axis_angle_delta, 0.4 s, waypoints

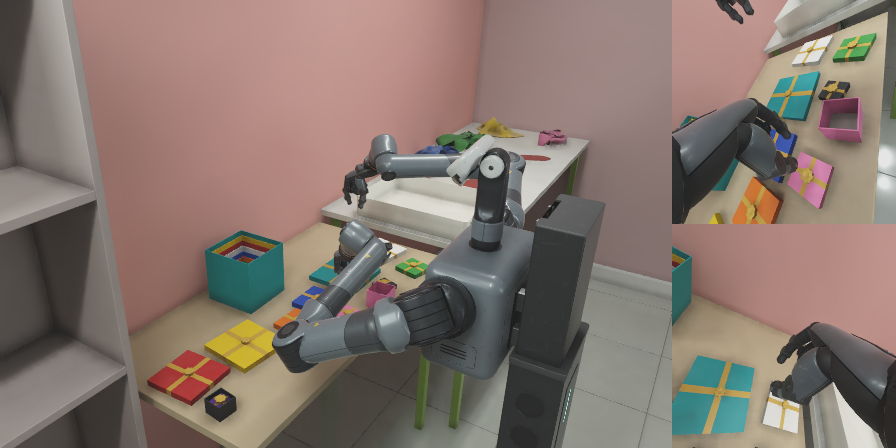R 582 -359 992, 0 0 -100, 94 -35 0, 15, tips 17 24 123, 25 68 124, 6 44 74, -13 40 66. L 459 -130 853, -1 0 -100, -72 69 1, 16, tips 17 -24 124, 26 -69 125, 6 -44 75, -13 -41 66. Base. Camera -288 1114 1698, 49 -77 -42, -84 -54 1

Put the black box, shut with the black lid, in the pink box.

right position: 0.0 0.0 0.0; rotation: 0.99 -0.11 0.10 0.1; gripper: 1.6; thumb: 0.0 0.0 0.0; index: 0.0 0.0 0.0; middle: 0.0 0.0 0.0; ring: 0.0 0.0 0.0
left position: -1.1 -15.8 -2.8; rotation: -0.34 -0.41 -0.85 1.2; gripper: 1.6; thumb: 0.0 0.0 0.0; index: 0.0 0.0 0.0; middle: 0.0 0.0 0.0; ring: 0.0 0.0 0.0
base: 0.0 0.0 0.0
